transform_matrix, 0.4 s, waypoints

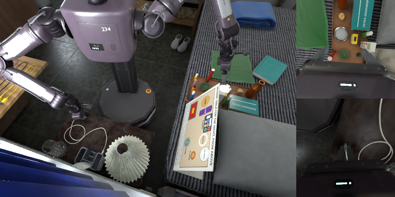R 291 -230 20, 0 -2 -100, 98 19 -1, 9. L 66 655 253, 7 28 -96, 97 -26 0, 110. Base. Camera 697 243 973, -51 -4 -86, -5 100 -1
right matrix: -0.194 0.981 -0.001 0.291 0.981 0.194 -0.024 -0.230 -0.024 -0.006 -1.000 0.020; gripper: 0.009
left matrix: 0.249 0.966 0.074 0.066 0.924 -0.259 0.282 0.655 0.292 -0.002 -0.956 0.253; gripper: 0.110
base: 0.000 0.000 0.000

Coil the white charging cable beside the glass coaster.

right matrix: 0.583 0.812 -0.033 0.295 0.811 -0.584 -0.049 -0.195 -0.059 0.002 -0.998 0.024; gripper: 0.000
left matrix: 0.248 0.966 0.067 0.066 0.925 -0.257 0.278 0.654 0.286 -0.007 -0.958 0.253
